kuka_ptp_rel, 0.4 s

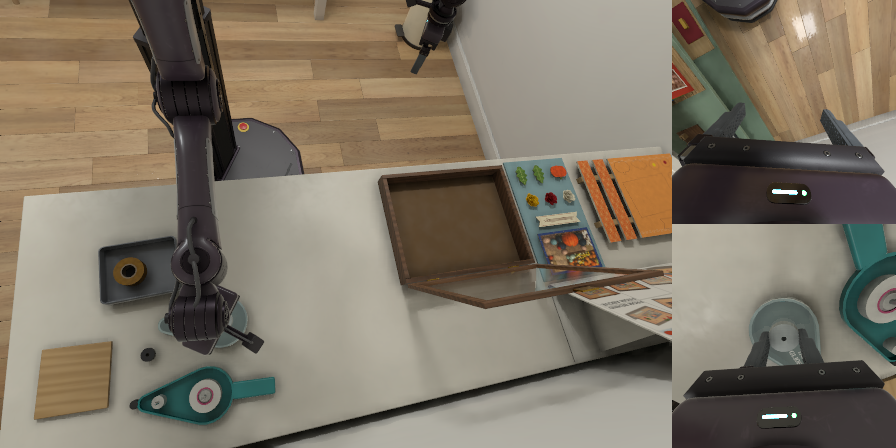R joints 2 4 63 83 4 -88 117, 253 -587 33, 0 0 -100, -7 -100 0, 41. L joints 6 1 10 84 -5 -90 -4, 481 286 48, 0 0 -100, 0 100 0, 110. Torso joints 871. Base. Camera 365 -578 777, 6 35 -94, 94 31 17

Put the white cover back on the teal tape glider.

R: PTP_REL {A1 -0.37, A2 0.04, A3 -0.29, A4 4.80, A5 0.67, A6 -4.67, A7 -0.38}
R: GRIP(1.2)
